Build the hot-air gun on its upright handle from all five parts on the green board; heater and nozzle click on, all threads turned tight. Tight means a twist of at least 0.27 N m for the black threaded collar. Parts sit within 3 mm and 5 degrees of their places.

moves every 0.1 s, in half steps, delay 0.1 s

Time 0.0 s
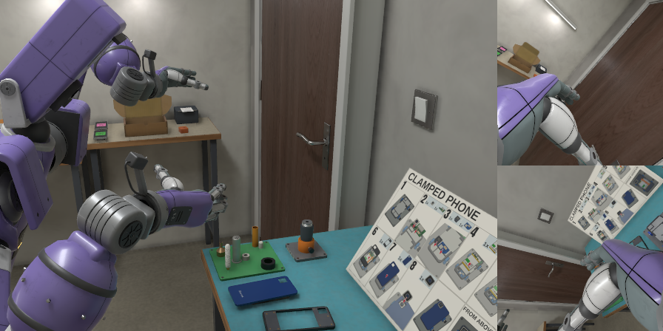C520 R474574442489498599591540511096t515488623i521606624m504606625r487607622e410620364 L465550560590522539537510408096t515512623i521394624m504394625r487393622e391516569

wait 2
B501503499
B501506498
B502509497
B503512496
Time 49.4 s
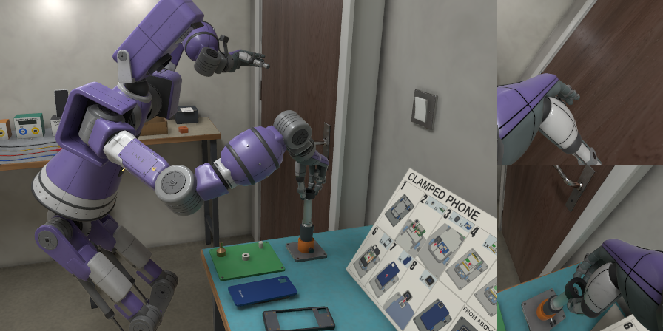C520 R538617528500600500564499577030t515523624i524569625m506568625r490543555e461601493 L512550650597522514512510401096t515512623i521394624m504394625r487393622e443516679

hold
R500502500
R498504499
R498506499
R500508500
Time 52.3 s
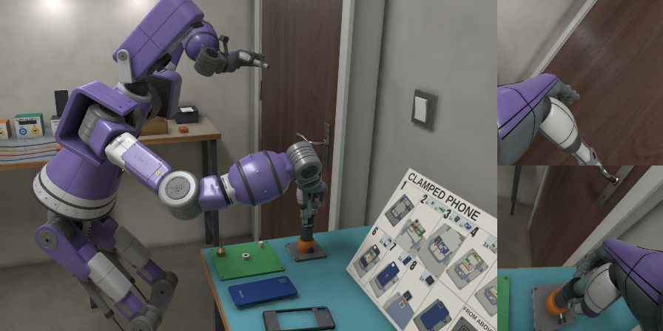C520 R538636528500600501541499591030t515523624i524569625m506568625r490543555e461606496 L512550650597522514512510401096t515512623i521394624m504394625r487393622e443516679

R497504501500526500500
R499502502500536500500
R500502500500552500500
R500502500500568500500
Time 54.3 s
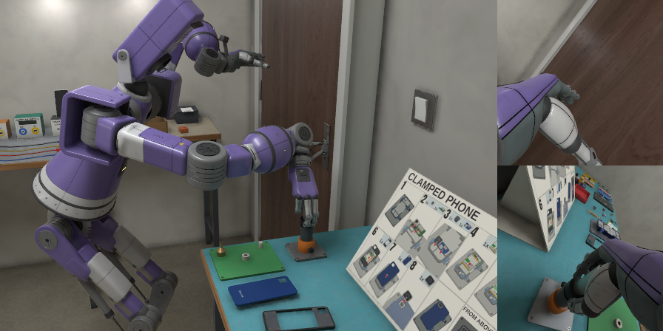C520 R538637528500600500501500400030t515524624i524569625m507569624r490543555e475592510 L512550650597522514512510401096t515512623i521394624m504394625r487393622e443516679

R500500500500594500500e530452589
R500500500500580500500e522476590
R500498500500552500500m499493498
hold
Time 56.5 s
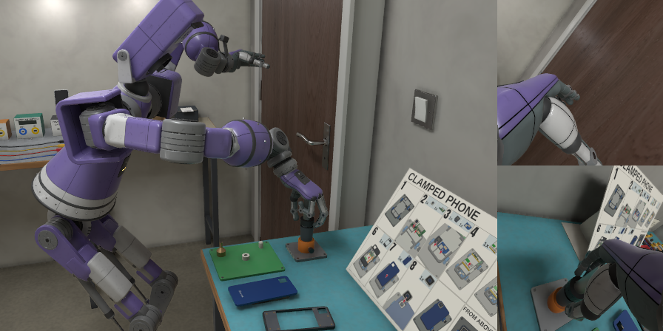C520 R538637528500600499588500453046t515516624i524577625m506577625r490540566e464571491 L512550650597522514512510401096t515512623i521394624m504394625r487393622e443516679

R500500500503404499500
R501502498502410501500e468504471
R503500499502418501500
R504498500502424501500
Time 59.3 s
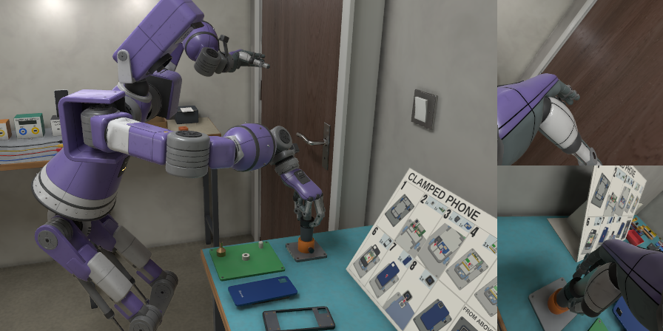C520 R538637528500600501565500424030t515524624i524568626m506569625r490541557e466579493 L512550650597522514512510401096t515512623i521394624m504394625r487393622e443516679

R498502499499612502500e554506593
R497502501499610504500e550482600
R497502501497610501500e542472604
R500500500498598499500
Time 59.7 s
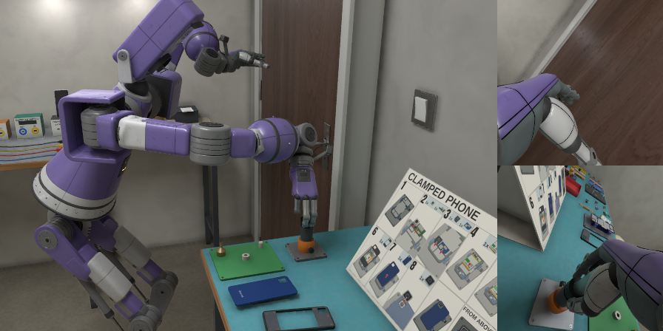C520 R538637528500600501489500401030t516524624i524568626m506568625r490542556e477579512 L512550650597522514512510401096t515512623i521394624m504394625r487393622e443516679

R500500500500582500500
R500500500500550500500
R500500500500520500500
hold
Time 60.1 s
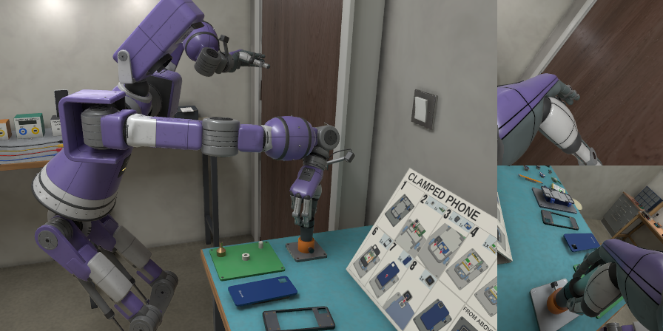C520 R538637528500600500443500418030t516524624i524568626m506568625r490542556e482580528 L512550650597522514512510401096t515512623i521394624m504394625r487393622e442516679

Rt500510498i499494499m500497499r500501500
Rt500509498i499495499
R500500500500498500500t500503500i500498500m500499500
Rt500499500i500500499m500499500r500499500
R498500499500498500500t500499500i500501500m500501500
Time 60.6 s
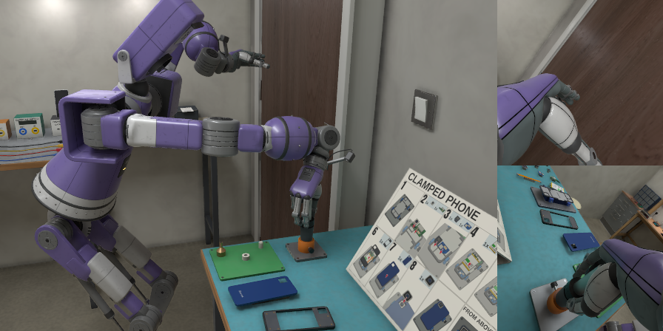C520 R538637528500600500443500418031t516523625i524569626m506569625r490543556e482580529 L512550650597522514512510401096t515512623i521394624m504394625r487393622e442516679

R500502500500496500500t500498500i500502500m500502500
R500500500500474500500t500498500i500503500m500503500e495484473
R500500500500448500500t500495500i500506500m500505500r500500501
R499498497500420500500t499495500i499506500m500506500r500499505
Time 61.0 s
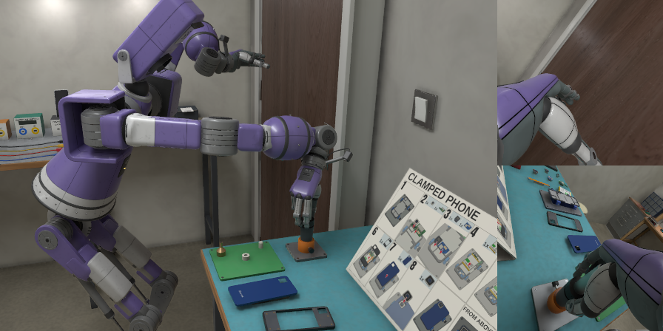C520 R538637528500600500455500411036t516520625i525572626m506571625r490542556e481579526 L512550650597522514512510401096t515512623i521394624m504394625r487393622e442516679

R500500500500400500500e470468411
R500500500500390500500r500499505
R497500501500388500500r500499506
R497500501502388501500e447474409
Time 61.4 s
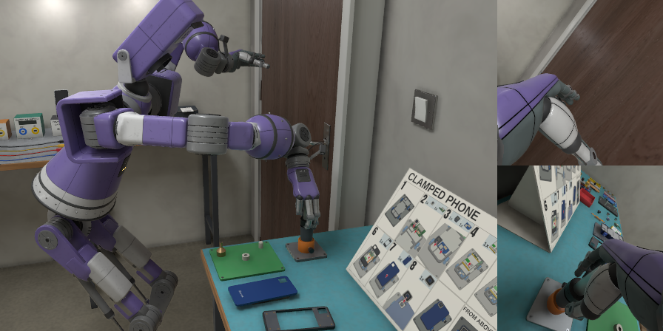C520 R538637528500600499526499403046t515516625i524577626m506577625r490541561e476573509 L512550650597522514512510401096t515512623i521394624m504394625r487393622e443516679

R499498502502388501500
R499500502502388501500
R500500500500388500500r500500501e438498427
R500500500501392498500
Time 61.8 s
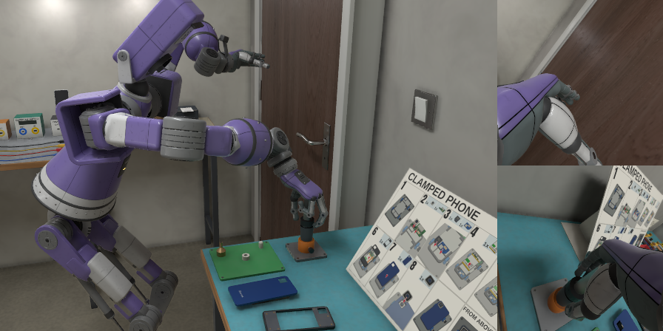C520 R538637528499600500589500453046t515516625i524577626m506577625r490540565e464570491 L512550650597522514512510401096t515512623i521394624m504394625r487393622e442516679

R500500500502394501500e456496458
R500502500502408501500t500501500
R503498497503422499500e482500485
R503498497502430501500
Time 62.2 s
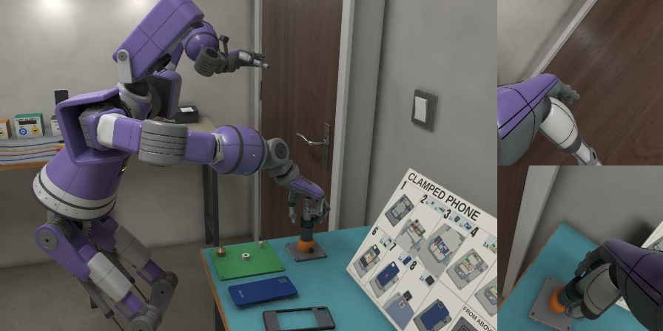C520 R538637528500600499597501524046t515516625i524577626m506577625r490540566e455569482 L512550650597522514512510401096t515512623i521394624m504394625r487393622e443516679

R504498500500430500500
R502500501500424500500e507564503
R500500500500424500500t500501500i500498500m500499500e515576512
R499502497502426501500t500505500i500494500m500495500
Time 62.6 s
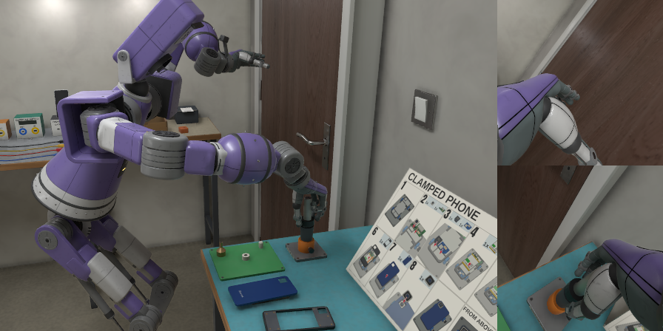C520 R538637528500600499572501570045t515517625i524577626m506577625r490540566e455576482 L512551650597522514512510401096t515512623i521394624m504394625r487393622e442516679

R502500501501428498500
R501502503501448498500t500505500i500494500m500495500
R499502502500476500500t500505500i500494500m500495500
Rt499500500i500494500m500495500
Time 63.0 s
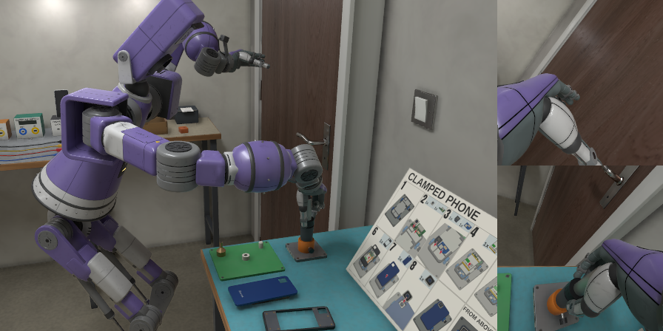C520 R538637528500600501536499593035t516521625i524570626m506571625r490540566e461584488 L512550650597522514512510401096t515512623i521394624m504394625r487393622e442516679

R501500498498502499500m500495500
R501500498498522499500t500505499i500497499m500498499
R499500497500550500500t501512497i499495498m500497498r500500498
R500500496500570500500t501518496i499493498m500495498r500500497
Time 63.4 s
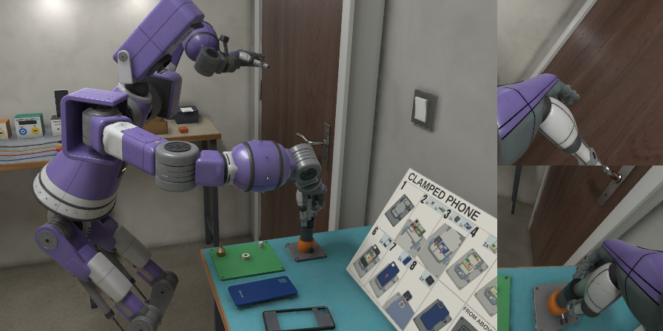C520 R538637528500600500545500589032t515521625i524568626m506569626r490540566e461584487 L512550650597522514512510401096t515512623i521394624m504394625r487393622e442516679

R501500498500578500500i499492498m500493498
R500500500500580500500t501514497i499491498m500492497r500500497e476464478
R500500500501578498500r500500497
R498500499500578500500
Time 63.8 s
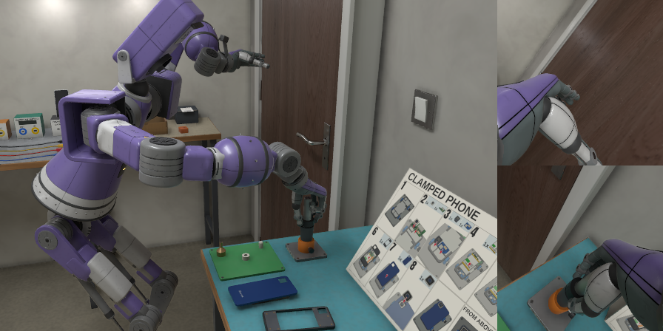C520 R538637528499600500585501552030t515524624i524568626m506570625r490540562e454579481 L512550650597522514512510401096t515512623i521394624m504394625r487393622e442516679

R498500499500582500500r500500497
R498500499500592500500
R498500499500600500500t502513497r500501497
R499500497500606500500
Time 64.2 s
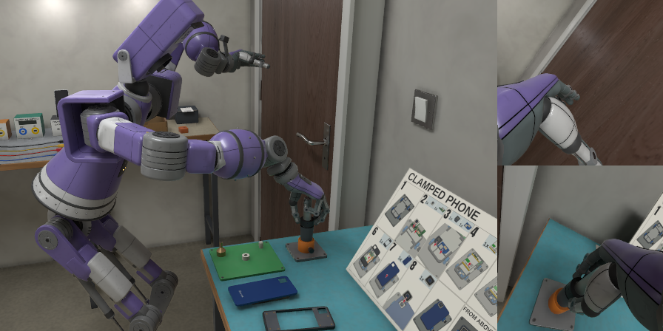C520 R538637528500600500600500492030t515524624i525569626m506570625r490540559e455576482 L512550650597522514512510401096t515512623i521394624m504394625r487393622e443516679

R499500497498610499500
R498500499497610501500i498490498r500501498e562506573
R498500499499612502500
R500500500499610502500e555510585
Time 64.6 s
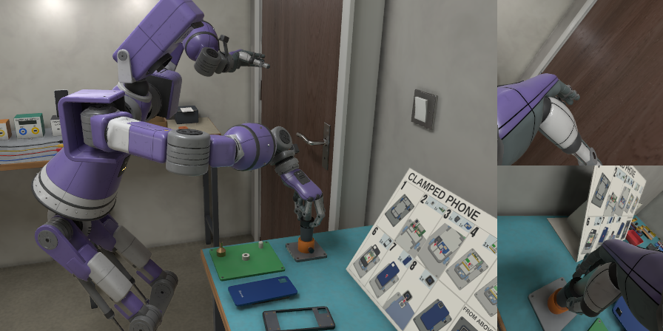C520 R538637528500600500564500423030t517524624i525568626m506569625r490542557e466578493 L512550650597522514512510401096t515512623i521394624m504394625r487393622e443516679

R498500499499610502500t499514497r499501499
R497502501499610502500e544496594
R496502500497608501500e541476601
R497500501497596501500e531482598
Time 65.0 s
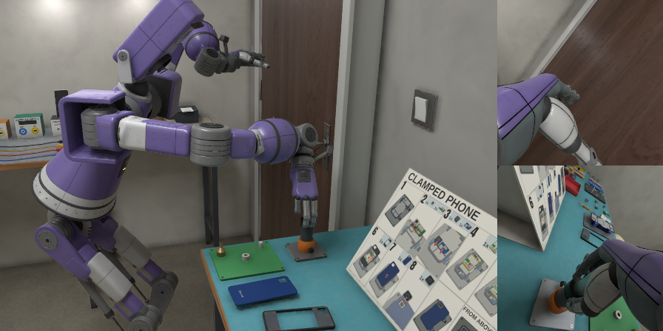C520 R538637528500600501488501401030t517523624i524568626m506569625r489543555e477580512 L512550650597522514512510401096t515512623i521394624m504394625r487393622e442516679

R499500502500580500500
R497500501500550500500
R497500501
R497500501500502500500
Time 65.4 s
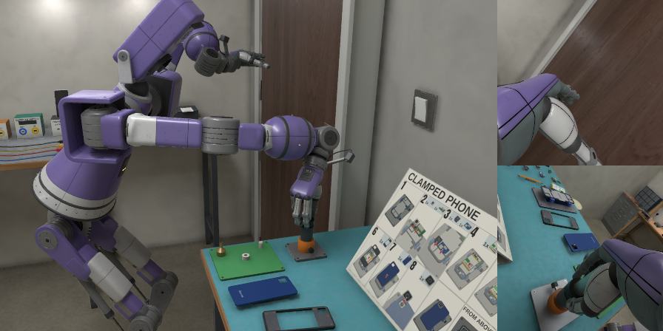C520 R538637528500600500443500418030t517523625i524568626m506569625r489543555e482579529 L512550650597522514512510401096t515512623i521394624m504394625r487393622e442516679

Rm500494498
hold
Rt499512497i499493498m500496499
Rt500505499i499497499m500498499
Rt500499500i500501500m500501500
R500500500500496500500t500499500i500501500
